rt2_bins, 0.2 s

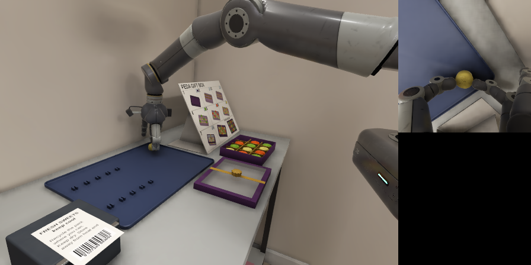R 766 -256 841, 3 -3 -100, 62 -79 4, 31, tips 0 -29 157, 30 119 161, 0 25 159, -30 120 161. Base. Camera 328 464 1156, 32 -90 -29, -94 -35 6

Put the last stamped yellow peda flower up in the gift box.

0 127 128 130 128 128 128 229 128 129 127 128 124 131 128 128 128 128 124 131 128 128 128
